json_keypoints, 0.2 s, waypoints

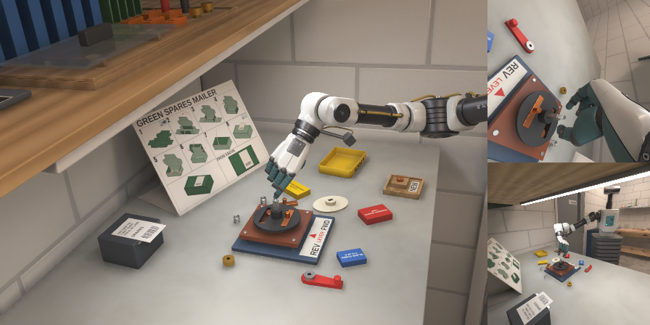R 505 -475 997, 34 -27 -90, 61 79 0, 19, tips 15 23 125, 15 71 125, 6 43 74, -10 40 66, -21 39 60. Base. Camera 805 564 1620, -18 -88 -45, -97 24 -8
{"arm": {"points": [463.9, -443.2, 1104.8, 493.0, -490.3, 996.6, 516.6, -459.7, 996.5], "thumb": [15.2, 23.3, 124.5], "index": [15.1, 70.6, 125.4], "middle": [6.5, 43.2, 74.2], "ring": [-9.6, 40.0, 65.8], "little": [-21.5, 39.1, 59.7]}, "base": [0.0, 0.0, 0.000]}

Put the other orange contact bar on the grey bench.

{"arm": {"points": [450.2, -433.1, 1069.4, 480.8, -478.2, 960.8, 503.2, -446.8, 960.9], "thumb": [15.2, 22.7, 124.5], "index": [15.7, 71.3, 125.4], "middle": [6.1, 43.4, 73.7], "ring": [-9.6, 40.9, 64.6], "little": [-21.2, 39.2, 59.1]}, "base": [0.2, -0.1, 0.001]}
